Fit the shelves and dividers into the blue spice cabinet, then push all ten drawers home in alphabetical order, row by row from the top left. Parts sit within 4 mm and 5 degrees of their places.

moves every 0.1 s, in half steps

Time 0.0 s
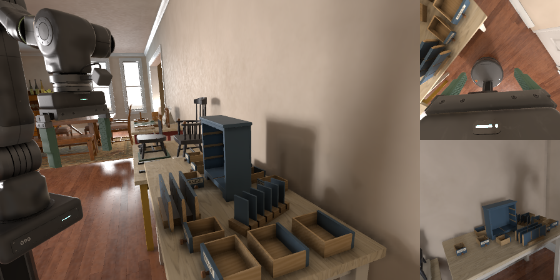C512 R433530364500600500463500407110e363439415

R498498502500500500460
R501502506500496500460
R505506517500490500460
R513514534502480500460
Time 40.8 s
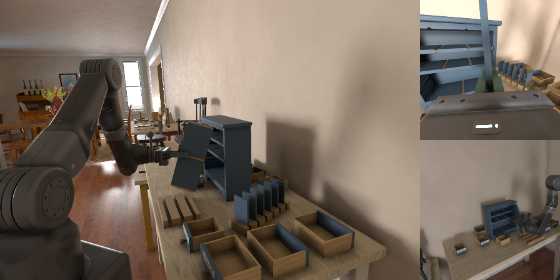C512 R473564484600501501501484401012e414484439

R493514529434478482500
R493520531434478484500
R495524532433478486500
R495528532433480486500
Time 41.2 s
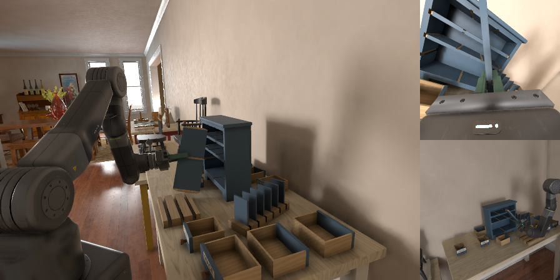C512 R472568491598493519511438422012e416490443

R497534530434480484500
R497538530434478482500
R499544530434476480500
R503548533438476480500
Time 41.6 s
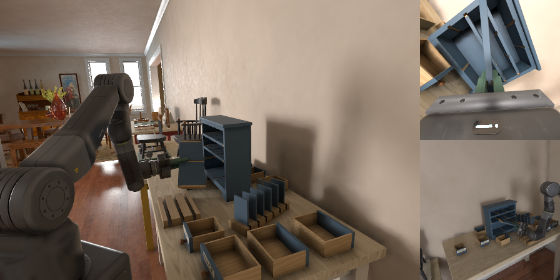C512 R471577499592494538509407463012e421495445

R509552532446476481500
R513548530456476485500
R524536528469480489500
R533522523483486493500
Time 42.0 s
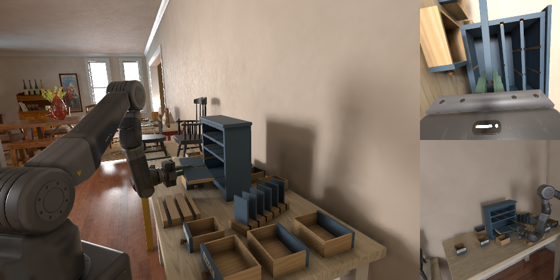C512 R473587506584499554501400497012e430501447

R532510515492494497500
R525500506
R514494502
hold
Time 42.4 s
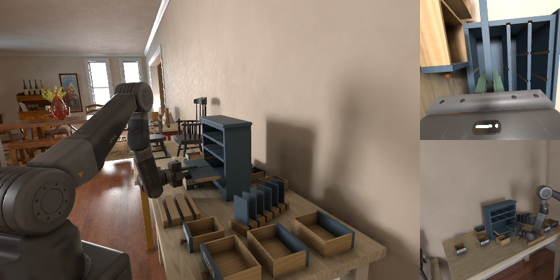C512 R479588508583500556500400501012e435502446

hold
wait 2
R504498499502498500500
R508500501502496500500
R512500502
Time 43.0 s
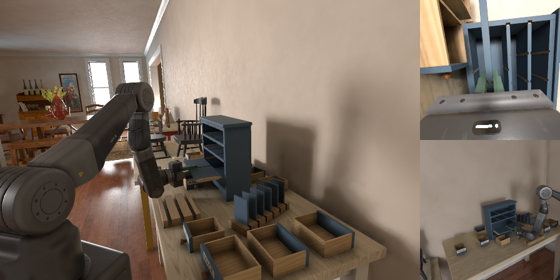C512 R479588509582500557500400500012e436502446

R512498502500496498500
R514498502
R516498502
R519498505
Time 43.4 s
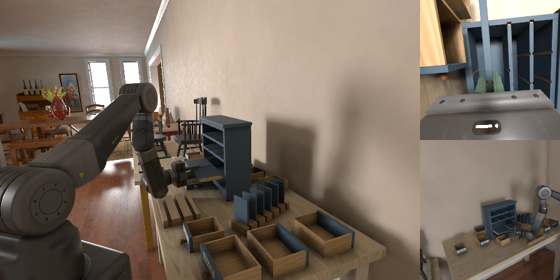C512 R482589510581500559500400500012e439503445

R523496506
R533496509
R541498510
R550498514
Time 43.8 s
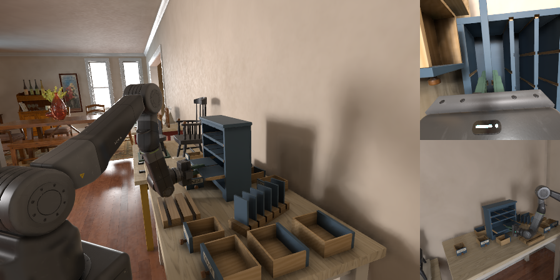C512 R489589512581500559500400500012e444503444

R554498517502500500500
R556498517
R554498517
R550498514
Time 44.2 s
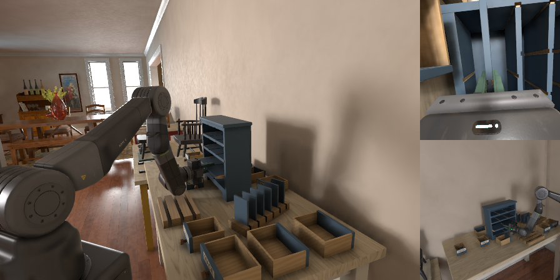C512 R500589516581500559500400500012e451506443

R543498511
R529498507
R520498503
hold
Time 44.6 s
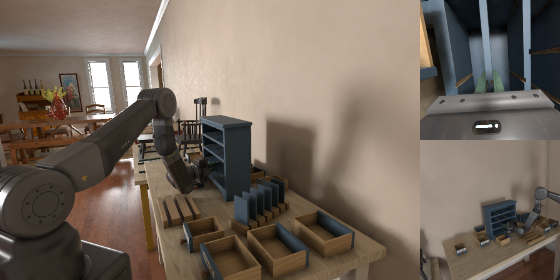C512 R507589518581500559500400500012e455508441

hold
hold
R500498498500500500516
hold
hold
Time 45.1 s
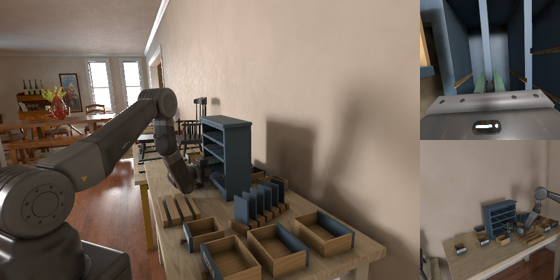C512 R508589518581500559500400500015e455507441

hold
R496500497
R487500494
R475498490
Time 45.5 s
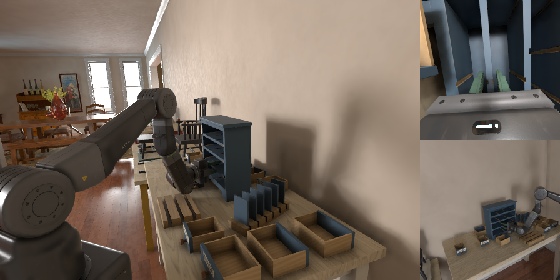C512 R506589518581500559500400500028e455507441

R456496483
R441498477502502502496
R440498466503504509500
R454496456505510519500
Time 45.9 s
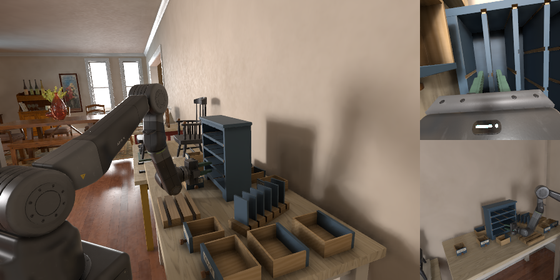C512 R495588512582503557505400499028e448504443

R477494442509518534500
R497492431515528545500
R512492423519536549500
R518492422522540552500
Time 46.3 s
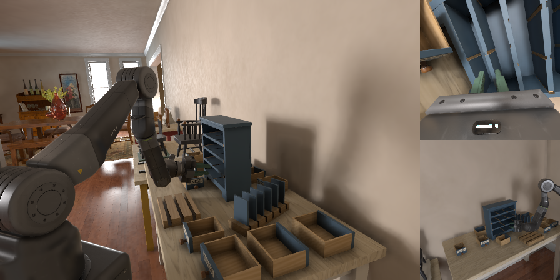C512 R494587498588525541534408483024e441491438

R522492422525544550500
R526490423527546549500
R528490425529548545500
R530490426530550543500
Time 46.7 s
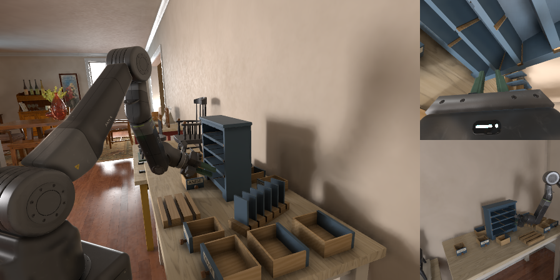C512 R500585482585550519552430451024e440478430

R532490426530552541500
R535488431530552539500
R536488435533552535500
R538488437533552534500
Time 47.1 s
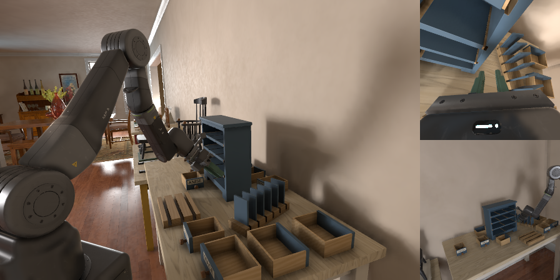C512 R507583468572570503543460419024e442469421

R542488440534554532500
R545488446534554530500
R548486455534554530500
R551486459534556528500
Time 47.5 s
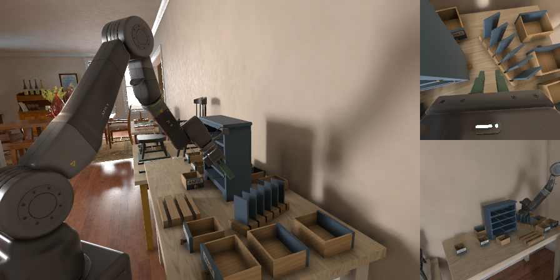C512 R517581457554584498512490401024e447464412

R554486466534556528500
R557488472532556529500
R560488479530556531500
R561488485529556533500
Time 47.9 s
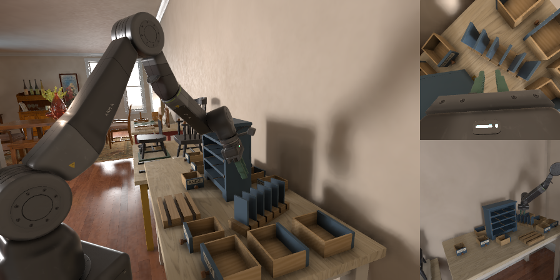C512 R530578452534594501470511405024e455464407

R562488491527554537500
R561490497524550542500
R562492504521544546500
R560494507519540546500
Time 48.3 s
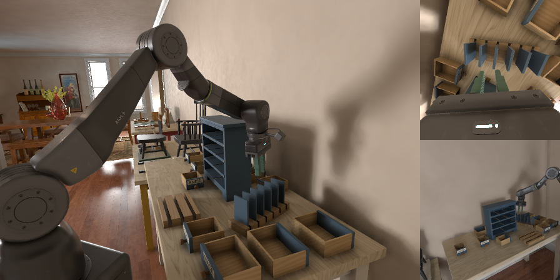C512 R544576452504599510435510424024e469472405

R549498508514530541500
R540504506511522532500
R526514504509514522500
R516524502506508513500
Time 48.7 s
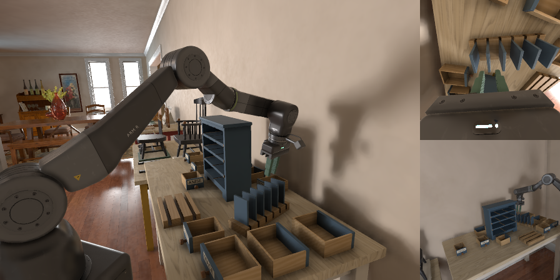C512 R552579454485597518424500435024e483485404

R506524501
R498520500
R494510499
hold
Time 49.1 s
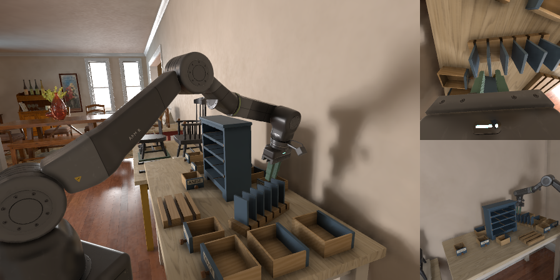C512 R552582454484597519423500436024e485488405

R498498500
hold
R498498500
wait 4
R494498499
R494498501
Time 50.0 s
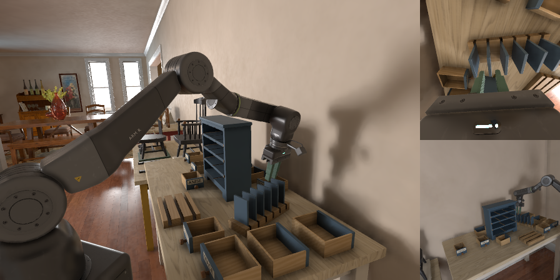C512 R552582454484597519423500436024e485488405

hold
hold
hold
R498504498
R498512498
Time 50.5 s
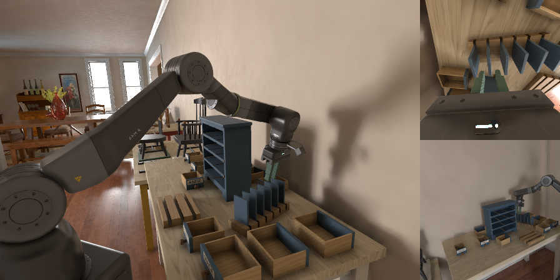C512 R552583454484597519423500436024e485488405

R500526498
R501536496
R501542496
R498540498500500498500
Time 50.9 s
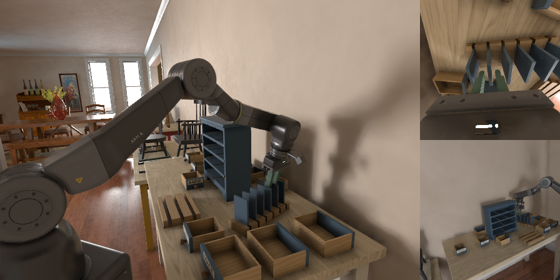C512 R553591454484597519423500436024e487491406

R496530499
R496516499
R498506500
hold
